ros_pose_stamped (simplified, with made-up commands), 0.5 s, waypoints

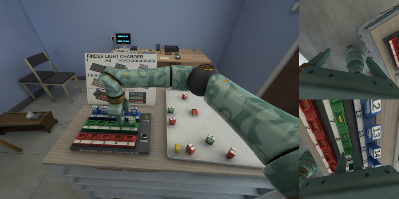R 540 -36 70, 0 1 -100, 91 -42 -1, 19. L 379 377 232, 0 0 -100, 34 -94 0, 110. Base. Head -21 39. Camera 169 -31 469, 73 -28 -62, -36 -93 0
right_pose: {position: {x: 0.5397, y: -0.0365, z: 0.0700}, orientation: {x: -0.841, y: -0.540, z: -0.003, w: 0.005}}
right_gripper: {position: 0.0189}
left_pose: {position: {x: 0.3794, y: 0.3773, z: 0.2315}, orientation: {x: -0.985, y: -0.173, z: 0.002, w: 0.002}}
left_gripper: {position: 0.1100}
base: {forward: 0.0000, left: 0.0000, turn_left: 0.000}
head: {pan: -0.371, tilt: 0.674}

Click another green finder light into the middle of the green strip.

right_pose: {position: {x: 0.5396, y: -0.0364, z: 0.0889}, orientation: {x: -0.842, y: -0.540, z: -0.002, w: 0.005}}
right_gripper: {position: 0.0369}
left_pose: {position: {x: 0.3796, y: 0.3771, z: 0.2313}, orientation: {x: -0.985, y: -0.173, z: 0.002, w: 0.002}}
